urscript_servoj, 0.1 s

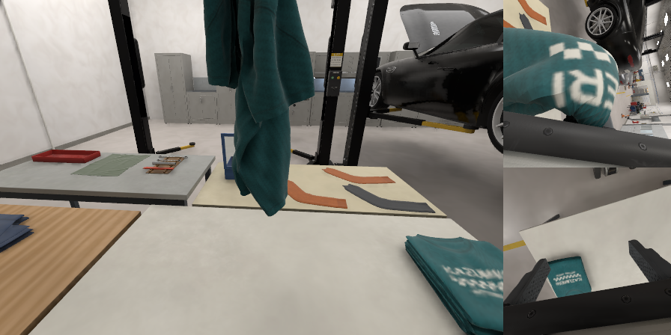R joints 14 141 16 96 -34 109 -163, 269 -341 1368, 0 0 -100, 0 100 0, 110. L joints 133 25 -76 51 120 -67 45, 532 71 1583, 59 -75 -30, -30 -56 78, 8. Torso joints 482. Base. Head 8 22. Camera 132 12 1393, 92 13 -38, 14 -99 0
servoj([0.2501, 2.4557, 0.2761, 1.6730, -0.5895, 1.9038, -2.8474]) # right
rq_move(0) # right
servoj([2.3192, 0.4348, -1.3200, 0.8902, 2.0910, -1.1676, 0.7914]) # left
rq_move(238) # left
set_torso([0.482])
set_base([0.000, 0.000, 0.0000])
set_head([0.1402, 0.3848])

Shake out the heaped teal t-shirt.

servoj([0.2503, 2.4547, 0.2754, 1.6720, -0.5896, 1.9049, -2.8485]) # right
servoj([2.3204, 0.4437, -1.3278, 0.9052, 2.0938, -1.1511, 0.7957]) # left
rq_move(242) # left
set_base([0.000, 0.000, -0.0002])
